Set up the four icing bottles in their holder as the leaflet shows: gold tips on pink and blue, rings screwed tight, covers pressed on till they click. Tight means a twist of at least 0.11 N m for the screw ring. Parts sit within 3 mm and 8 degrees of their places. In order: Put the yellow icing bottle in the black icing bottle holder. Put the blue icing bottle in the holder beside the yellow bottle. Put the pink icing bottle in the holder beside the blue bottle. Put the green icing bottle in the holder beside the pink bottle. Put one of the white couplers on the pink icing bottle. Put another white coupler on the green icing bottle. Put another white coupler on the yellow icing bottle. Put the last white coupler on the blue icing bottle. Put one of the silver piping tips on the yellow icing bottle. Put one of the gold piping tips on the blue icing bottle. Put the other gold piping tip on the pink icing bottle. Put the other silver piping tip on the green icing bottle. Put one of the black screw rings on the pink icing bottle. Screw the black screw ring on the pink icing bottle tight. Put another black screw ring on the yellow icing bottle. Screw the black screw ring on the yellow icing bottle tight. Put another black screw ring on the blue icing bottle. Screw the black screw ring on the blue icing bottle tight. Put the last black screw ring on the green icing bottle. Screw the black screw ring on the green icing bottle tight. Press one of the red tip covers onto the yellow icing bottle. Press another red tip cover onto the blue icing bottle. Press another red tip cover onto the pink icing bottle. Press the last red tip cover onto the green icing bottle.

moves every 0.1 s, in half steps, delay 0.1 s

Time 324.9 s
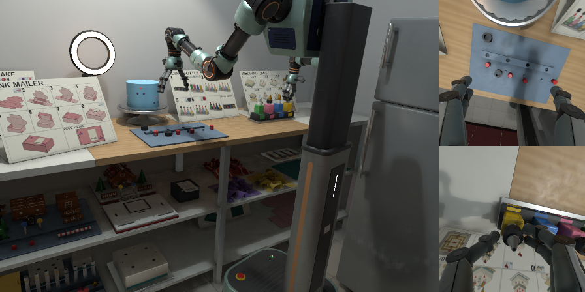C519 R614584750492600500443496418039t500471645i512527647m488527646e645520674 L454562633500600500572500569126t500575645i512426647m488426647e504530577

R500496498500416500500
R500496498502440500500
R499496496502462500500
R499498496500478500500
R499498496500490500500
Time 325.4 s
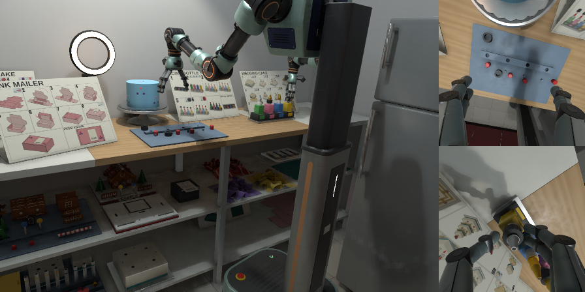C519 R614584750494600495508496400039t500471645i512527647m488527646e640519677 L454562633500600500572500569126t500575645i512426647m488426647e504530577

hold
hold
Rt500503500i500497500m500497500
Rt500505500i500495500m500495500
Ri500495500
Rt500505500i500495500m500495500
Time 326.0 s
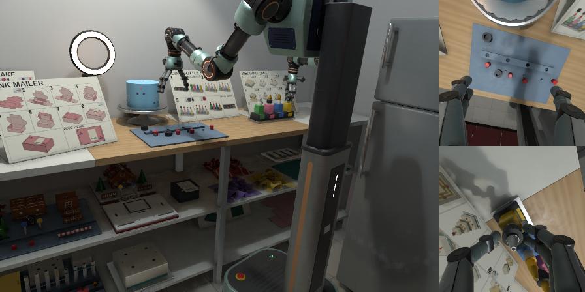C519 R613584750494600495511496401034t500474645i512525647m488525646e640519677 L454562633500600500572500569126t500575645i512426647m488426647e504530577

Rt500505500i500495500m500495500
Ri500495500m500495500
Rt500499500i500498500m500499500
R501496496500504500500t500510497i500493498m500493498
R501496496500524500500t500520491i500485494m500485494
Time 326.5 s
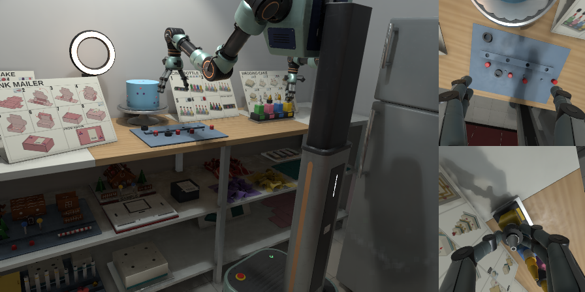C519 R613584750494600495511496401027t500477646i512520647m488521647e640519677 L454562633500600500572500569126t500575645i512426647m488426647e504530577

R501496496500548500500t500528486i500479491m500479491
R501496496500576500500t500526488
R503496495500596500500t500526488m500479492
R503496493502602500500i500479492
R503496493500604500500
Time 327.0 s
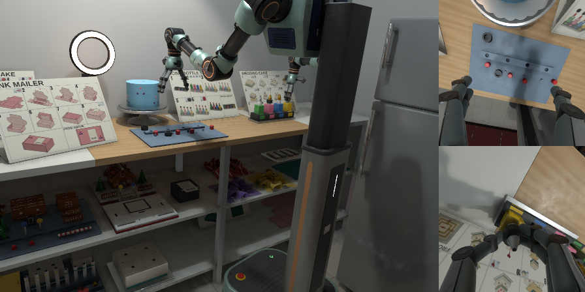C519 R614584750492600500443496418022t500480644i512519646m488520646e645520674 L454562634500600500572500569126t500575645i512426647m488426647e504530577

R501496494500608500500
R501496494500608500500
R501496494500606500500
R499496494500606500500
R499496494500608500500
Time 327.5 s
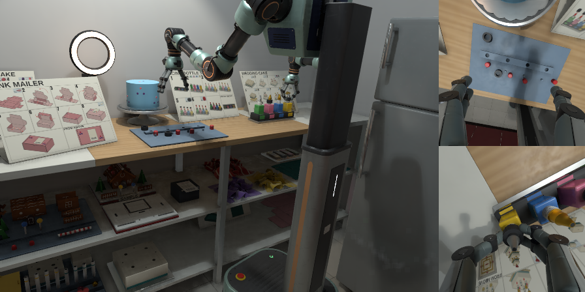C519 R614584750496600506400496502022t500480644i512519646m488520646e648521672 L454562634500600500572500569126t500575645i512426647m488426647e504530577

R498496492500612500500
R499496494500612500500
R497496494500612500500
R497496494500614500500
R497496496500612498500
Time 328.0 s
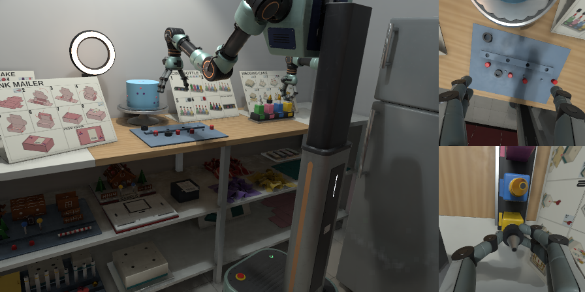C519 R613585749502600507443495582022t500480644i512519646m488520646e646523672 L454562634500600500572500569126t500575645i512426647m488426647e504530577

R497496496500610498500
R497496496500610500500
R497496496500612500500
R500496498500610500500
R500496498500612500500
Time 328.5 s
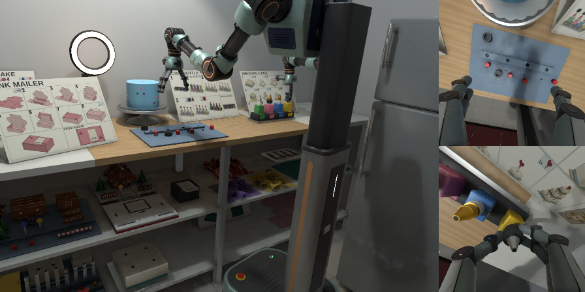C519 R613585749507600500551496586022t500480644i512519646m488520646e638523675 L454562634500600500572500569126t500575645i512426647m488426647e504530577

R500496498500612500500
R498496498500612500500
R500496498500612500500
R500496498500614500500
R502496500500612500500
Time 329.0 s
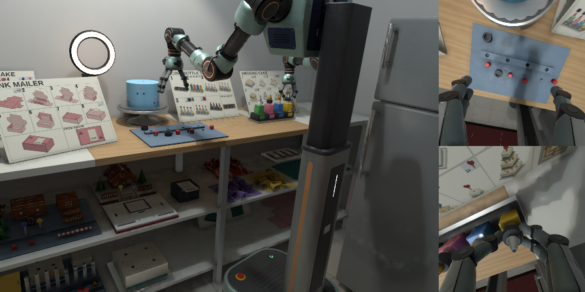C519 R613585750505600494599496510022t500480644i512519646m488520646e635521677 L454562634500600500572500569126t500575645i512426647m488426647e504530577

R502496500502608500500
R502496498502608500500
R504496497500592500500
R504496497500572500500
R501496496500546500500
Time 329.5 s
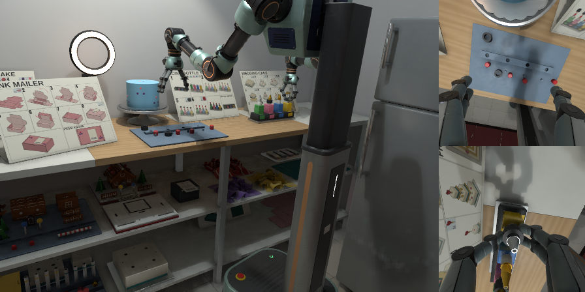C519 R613585750498600492568496426022t500480644i512519646m488520646e636519678 L454562633500600500572500569126t500575645i512426647m488426647e504530577

R501496496500526500500
R501496496500512500500
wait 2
Rt500518493i500485495m500485495
R499496496t500505499i500495499m500495499
Rt500499500i500501500m500501500
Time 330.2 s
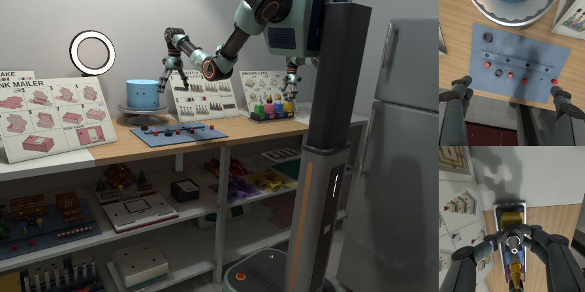C519 R613585750497600493553495416022t500480645i512519646m488520646e637519678 L454562634500600500572500569126t500575645i512426647m488426647e504530577

Rt500498500i500502500m500502500
Rt500497500i500503500m500503500
R499498496500496500500t500497500i500505500m500505500
R499496496500476500500t500495500i500507500m500506500
R499496496502452500500i500505500m500504500
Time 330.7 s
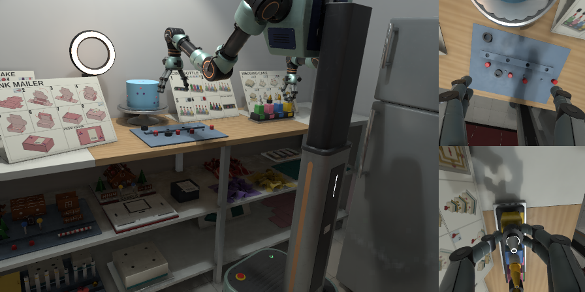C519 R613585750497600493554495416030t500476645i512522647m488523647e637519678 L454562633500600500572500569126t500575645i512426647m488426647e504530577

R499496496502424500500
R499498494500400500500m500501500
R497496494500392500500
R497496494500388500500
R499496494500390500500
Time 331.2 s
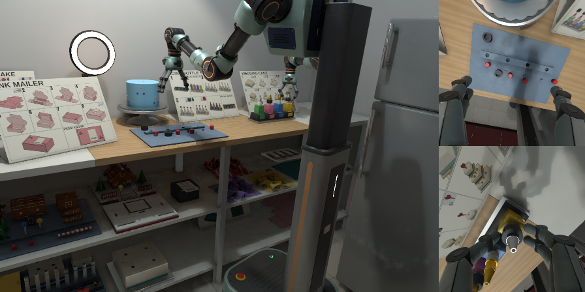C519 R613585750503600493597496475039t500472645i512527647m488527647e635520678 L454562633500600500572500569126t500575645i512426647m488426647e504530577

R500498492500386500500
R500498492500388500500
R501498494500388500500
R501496494500388500500
R503496493500386500500
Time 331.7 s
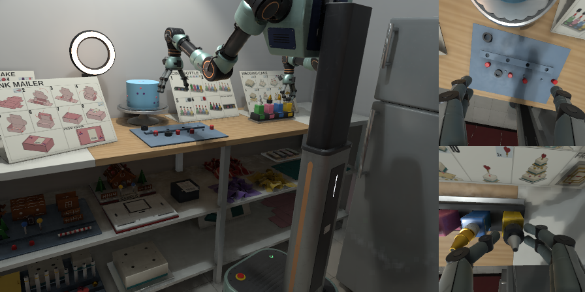C519 R613585749508600498571496570039t500472645i512527647m488527647e637522675 L454562633500600500572500569126t500575645i512426647m488426647e504530577

R503496495500388500500
R503498495500390500500
R503498495500388500500
R503498495500390500500
R504496497500388500500
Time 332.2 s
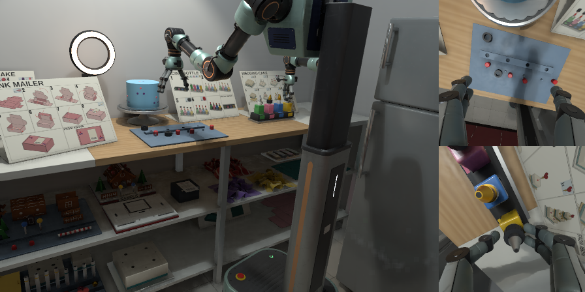C519 R613585749505600506475496597039t500472645i512527647m488527647e643524672 L454562633500600500572500569126t500575645i512426647m488426647e504530577

R504496497500390500500
R504496497500388500500
R502496500500390500500
R502496500500392500500
R502498500500392500500
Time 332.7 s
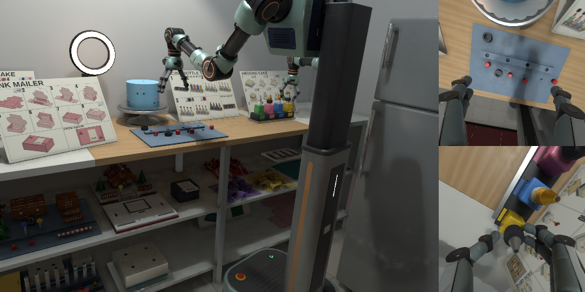C519 R614585749498600508404496528039t500472645i512527647m488527647e648522672 L454562633500600500572500569126t500575645i512426647m488426647e504530577

R500498500500394500500
R500496500500392500500
R500496498500394500500
R500498498500394500500
R498498498500394500500
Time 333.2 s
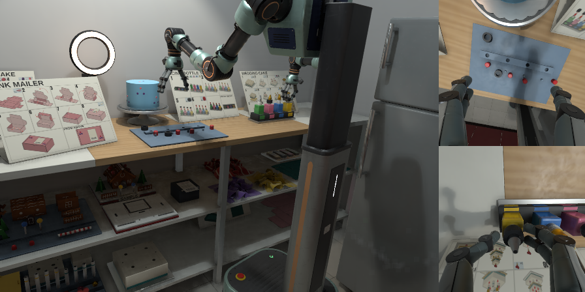C519 R614585750492600501432495427039t500472645i512527647m488527647e645520674 L454562634500600500572500569126t500575645i512426647m488426647e504530577

R498496498502394500500
R500496498502410500500
R500498498500430500500
R498496498500456500500
R499496496502476500500
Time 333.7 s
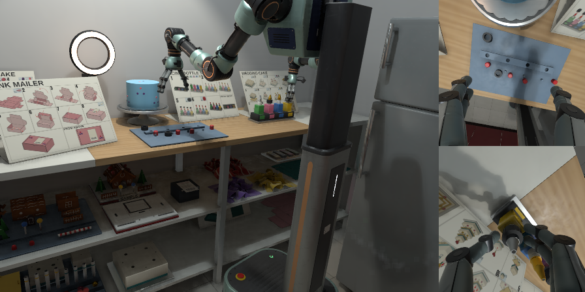C519 R614585750493600495501495400039t500472645i512527647m488527647e640520677 L454562633500600500572500569126t500575645i512426647m488426647e504530577

R501496496502488500500
hold
hold
hold
Rt500504500i500495500m500495500
hold
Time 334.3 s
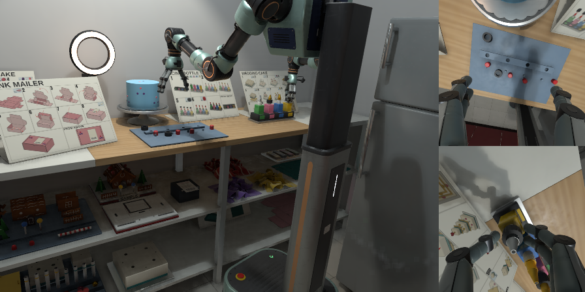C519 R614585750494600495513496401039t500472645i512527647m488527647e640520677 L454562633500600500572500569126t500575645i512426647m488426647e504530577

Rt500504500i500495500m500495500
Rt500504500i500495500m500495500
Rt500504500i500495500m500495500
Rt500504500i500495500m500495500
Rt500499500i500498500m500500499
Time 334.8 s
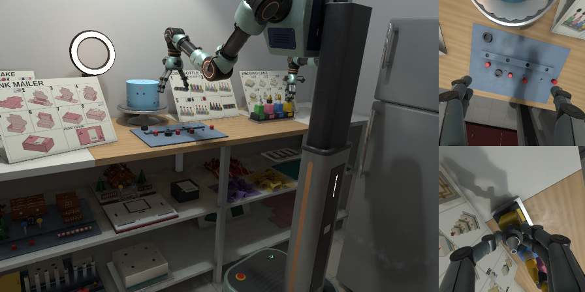C519 R614585750494600495513496401027t500477645i512520647m488521647e640520677 L454562633500600500572500569126t500575645i512426647m488426647e504530577

R499498496500504500500t500510497i500493497m500492497
R499498496500524500500t500520492i500485494m500484494
R501498496500548500500t500528487i500480491m500478492
R501496496500576500500t500521491i500485494m500484494
R503496495500596500500t500518493i500487495m500486495
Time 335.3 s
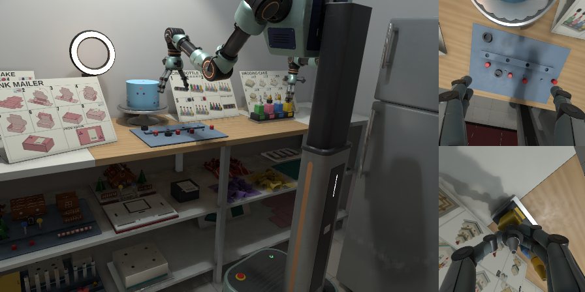C519 R614585750493600497478496403023t500479645i512518646m488520646e642520676 L454562634500600500572500569126t500575645i512426647m488426647e504530577

R503496493500604500500t500519492i500486495m500485495
R503496493500606500500t500521491i500484494m500483494
R501496494500608500500t500524489i500481493m500480493
R501496494500606500500t500525488i500480492m500479492
R501496494500608500500
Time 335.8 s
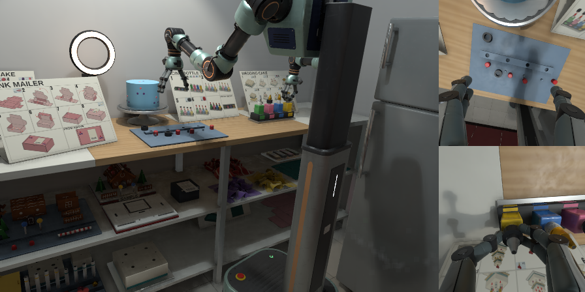C519 R614585750494600504407496464022t500479645i512518646m488519646e647521673 L454562634500600500572500569126t500575645i512426647m488426647e504530577

R501496494500606500500
R498496492500610500500
R498496492500610500500
R497496494500612500500
R497496496500610500500
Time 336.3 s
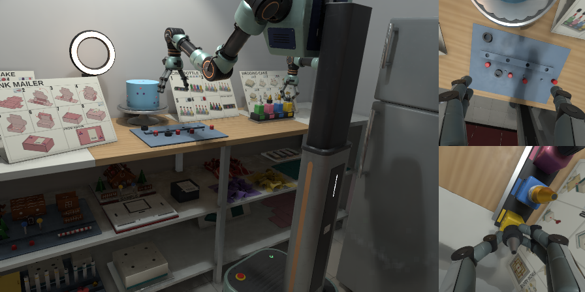C519 R614585749499600508415495552022t500479645i512518646m488519646e647522672 L454562634500600500572500569126t500575645i512426647m488426647e504530577

R497496496500612500500
R497498494500612500500
R497496496500614500500
R499496496500612500500
R497498496500614500500
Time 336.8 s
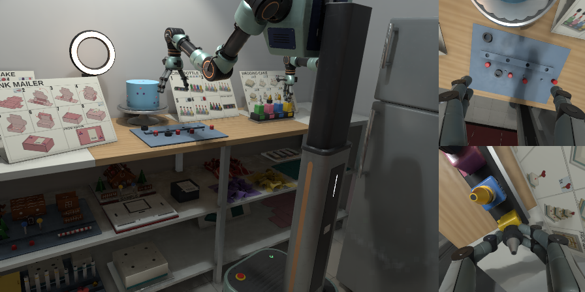C519 R613586749506600504501496600022t500479645i512518646m488519646e642523673 L454562634500600500572500569126t500575645i512426647m488426647e504530577

R498498498500614500500
R500496498500612500500
R500496498500612500500
R500498498500610500500
R500498500500614500500
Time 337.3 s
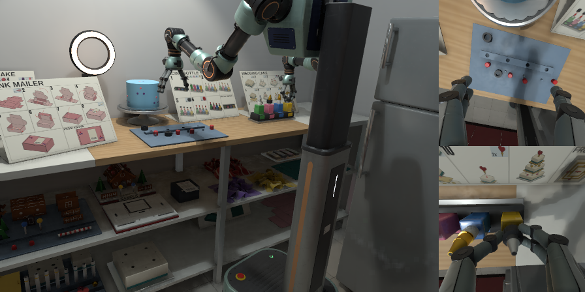C519 R613586750506600496591496540022t500480644i512518646m488519646e635522676 L454562634500600500572500569126t500575645i512426647m488426647e504530577

R500496500500614500500
R500496498500612500500
R502496498500610500500
R504498497502610500500
R504498497502596500500
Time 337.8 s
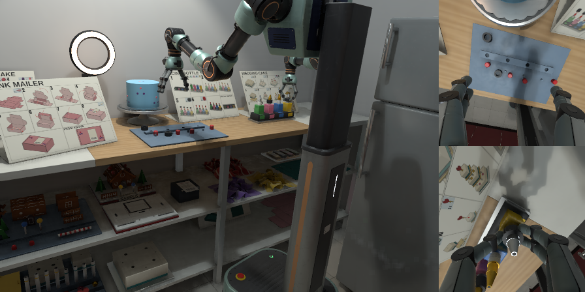C519 R613586750500600492587496450022t500480644i512518646m488519646e634520678 L454562634500600500572500569126t500575645i512426647m488426647e504530577

R501496496500572500500
R502496498500546500500
R502496498500524500500
R501496496500512500500t500521491i500483494m500483494
hold
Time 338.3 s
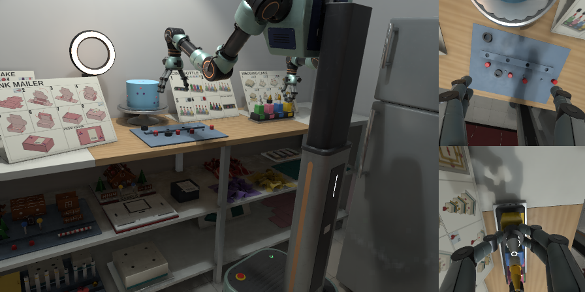C519 R613586750497600493553495415022t500480644i512518646m488519646e637519678 L454562634500600500572500569126t500575645i512426647m488426647e504530577

R499496496
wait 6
R499496496t500515494i500488496m500487496
Rt500504499i500496499m500496499
Rt500499500i500501500m500501500
Rt500498500i500502500m500502500
Rt500497500i500503500m500503500
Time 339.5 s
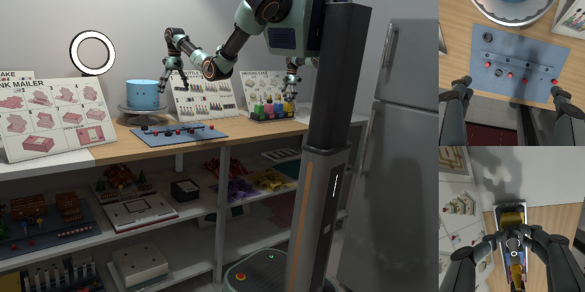C519 R613586750497600493552495415026t500477645i512520646m488521647e636519678 L454562633500600500572500569126t500575645i512426647m488426647e504530577

R499496496500496500500t500496500i500505500m500505500
R499496496500478500500t500495500i500507500m500506500
R499496496500454500500t500497500m500504500
R499496496502426500500i500503500
R497496494502404500500
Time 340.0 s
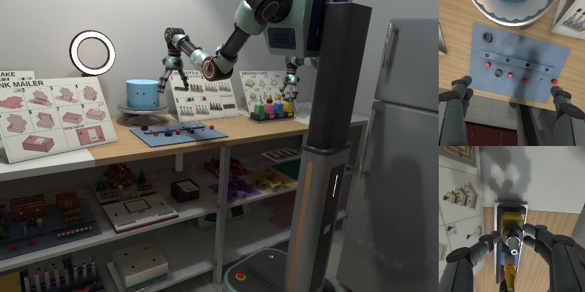C519 R613586750499600492571495429038t500472645i512527646m488527647e636519678 L454562633500600500572500569126t500575645i512426647m488426647e504530577

R497498494500392500500t500499500
R497498494500392500500
R499496494500392500500
R500496492500392500500
R501496494500394500500
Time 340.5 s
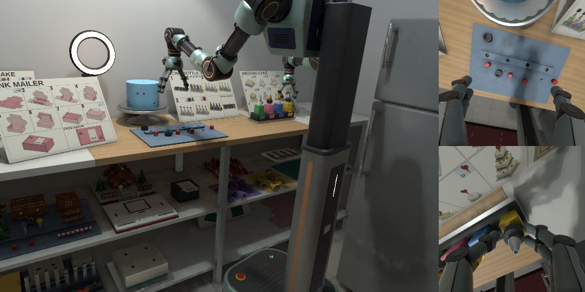C519 R612586750505600495598496521039t500471645i512527647m488527647e634521677 L454562634500600500572500569126t500575645i512426647m488426647e504530577

R501498494500396500500
R501496494500412500500
R501496494500434500500
R501496496500460500500
R501498496500480500500
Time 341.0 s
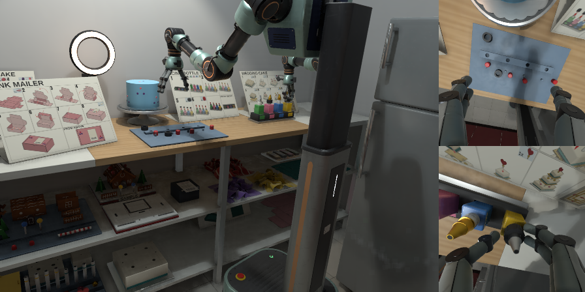C519 R613586749508600500555496584039t500471645i512527647m488527647e637523675 L454562633500600500572500569126t500575645i512426647m488426647e504530577

R499498496500492500500
hold
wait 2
Rt500504500i500495500m500495500
hold
R502496498500498500500i500495500m500495500
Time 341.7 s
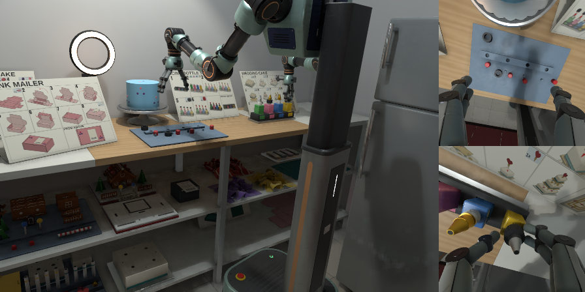C519 R613586749508600500550496587038t500472645i512527646m488527647e637523674 L454562634500600500572500569126t500575645i512426647m488426647e504530577

Rt500504501i500495500m500495500
Rt500504501i500495500m500495500
Rt500504500i500495500m500495500
Rt500501500i500499500m500499500
R499498494500504500500t500511496i500492497m500492497
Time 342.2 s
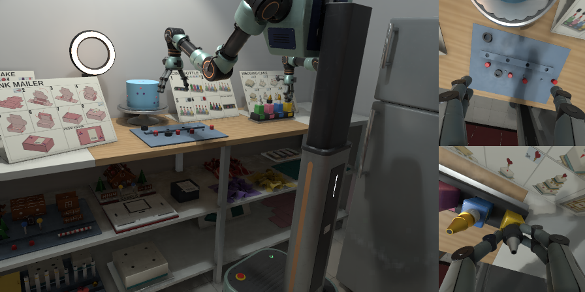C519 R613586749508600500549496587026t500477646i512521647m488521647e637523675 L454562634500600500572500569126t500575645i512426647m488426647e504530577

R499498496500522500500t500521491i500484494m500484494
R499498496500546502500t500528487i500478491m500478491
R500498498502574502500t500526488i500479492
R500496500500596500500m500478491
R500496500500604500500
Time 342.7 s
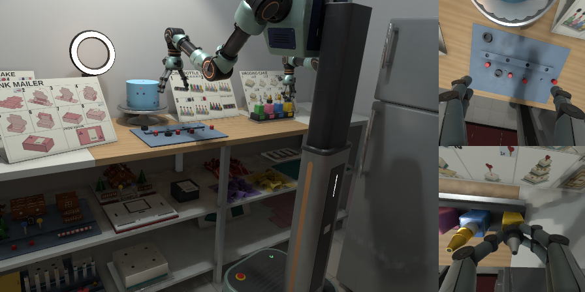C519 R613586750507600498581496559022t500480645i512520646m488520646e636522675 L454562634500600500572500569126t500575645i512426647m488426647e504530577

R500496500500604500500
R502496498500604500500
R502496498500604500500
R502496498502586500500
R502496498500562500500
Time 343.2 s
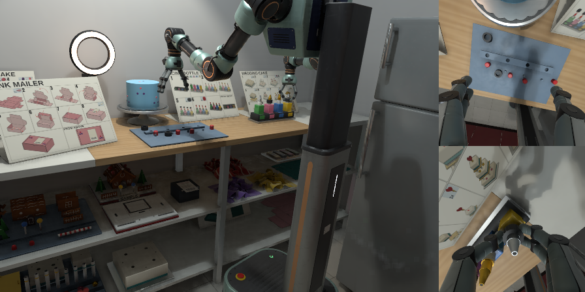C519 R613586750501600493593496462022t500480645i512519646m488520646e635520678 L454562634500600500572500569126t500575645i512426647m488426647e504530577

R501496496500538500500
R499496496500522500500
hold
R499496496500504500500
hold
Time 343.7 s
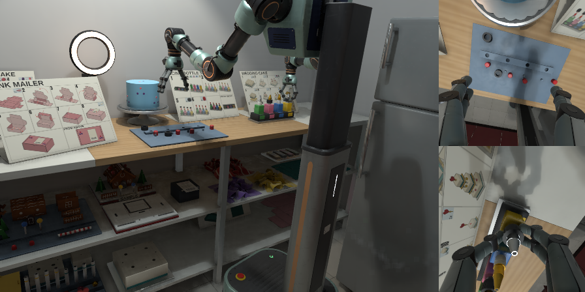C519 R613586750500600492584496445022t500480645i512519646m488520646e635519678 L454562634500600500572500569126t500575645i512426647m488426647e504530577

hold
Rt500513495i500489496m500489496
R499496496500500500500t500499500i500499500m500499500
Rt500498500i500501500m500501500
Rt500498500i500503500m500503500
Rt500497500i500504500m500503500
R499494496t500493500i500508500m500508500
R501484496t500493500i500508500
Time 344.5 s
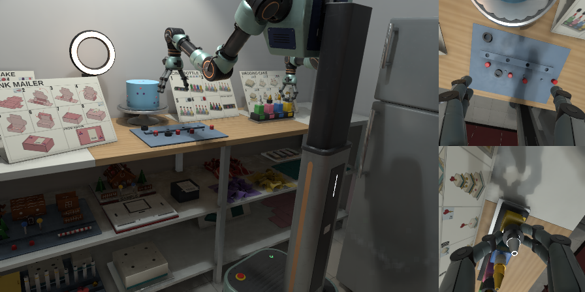C519 R613586750500600492584496445029t500477645i512523647m488523647e635519678 L454562633500600500572500569126t500575645i512426647m488426647e504530577

R503470495i500505500
R502452489m500502500
R499442484502498500500
R496450470502480502500
R492464459501456504500
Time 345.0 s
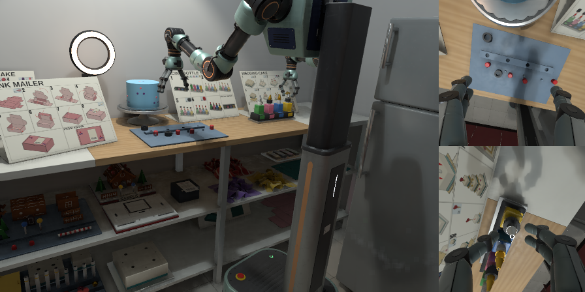C519 R613577749500600493584496446042t500470645i512529647m488529647e639519677 L454562634500600500572500569126t500575645i512426647m488426647e504530577

R489474453501432504500
R489480453503418506500
R487482456503412506500
R485482454503408506500
R483484456503408504500
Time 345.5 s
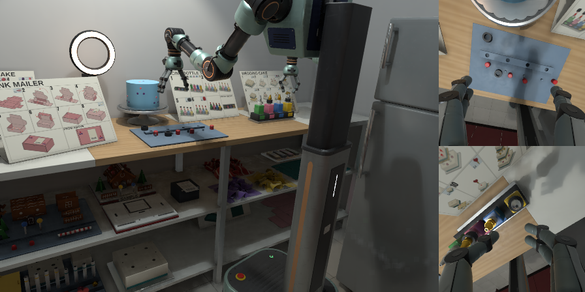C519 R610571738500600496600500506042t500470645i512529647m488529647e651519673 L454562633500600500572500569126t500575645i512426647m488426647e504530577

R481486455503406504500
R481486455502408502500
R483488454502412502500
R486490462502424502500
R488492470502438502500
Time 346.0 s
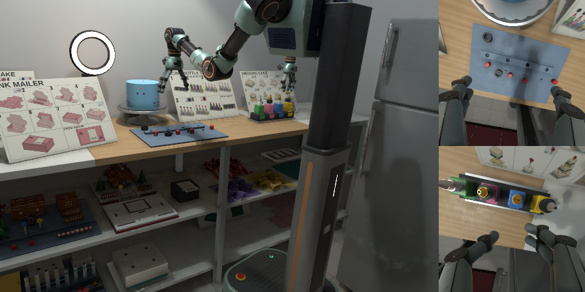C519 R605568727500600499561501579042t500470645i512529647m488529647e659518669 L454562633500600500572500569126t500575645i512426647m488426647e504530577

R491494477500456500500
R495496485500474500500
R496496491500486500500
R499496494500492500500
hold
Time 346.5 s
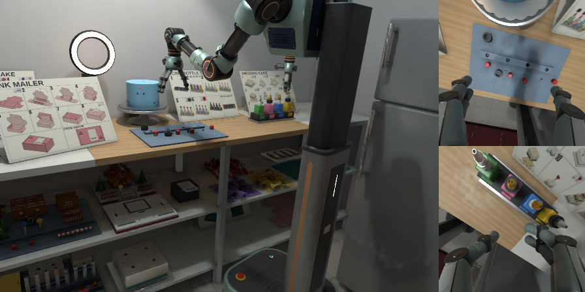C519 R603567722500600500528500596042t500470645i512529647m488529647e661518668 L454562633500600500572500569126t500575645i512426647m488426647e504530577

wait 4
R502498498
hold
hold
hold
B500500502
B501501508
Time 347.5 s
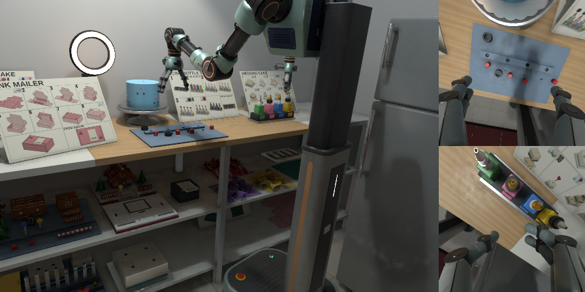C519 R603567722500600500527500596042t500470645i512529647m488529647e661518668 L454562633500600500572500569126t500575645i512426647m488426647e504530577

B502503518
B503505528
R497496494 B505507537
B506509545
B506510554
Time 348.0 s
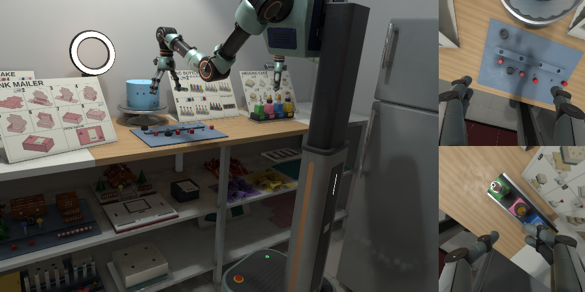C519 R585567722500600500517500598042t500470645i512529647m488529647e650518673 L445562619500600500565500576126t500575645i512426647m488426647e500530570

B506511560
B507512566
B508513572
B508514577
B509515579
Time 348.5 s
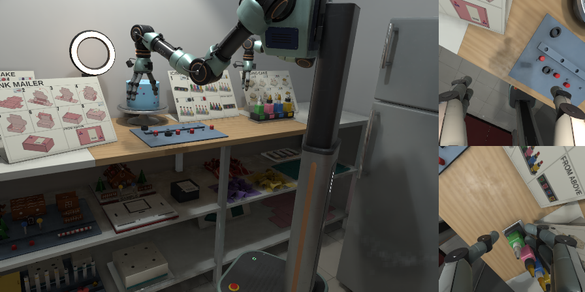C519 R539567714500600500493500600042t500470645i512529647m488529647e616518681 L428562580500600500545500589126t500575645i512426647m488426647e494530547

B509515581
B509515581
B509515583
B508515580
B508515578
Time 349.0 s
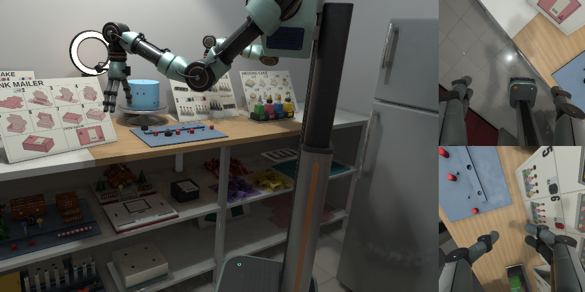C519 R486567688500600500463500593042t500470645i512529647m488529647e570518680 L420562528500600500516500599126t500575645i512426647m488426647e494530516

B508514573
B508512568
B507511563
B506510556
B505509548
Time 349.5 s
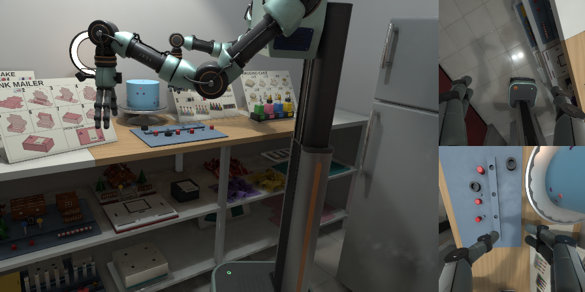C519 R450567655500600500441500581042t500470645i512529647m488529647e531518668 L427562483500600500490500600126t500575645i512426647m488426647e501530489

B504507539
B504505530
B503504521
B501502511
hold
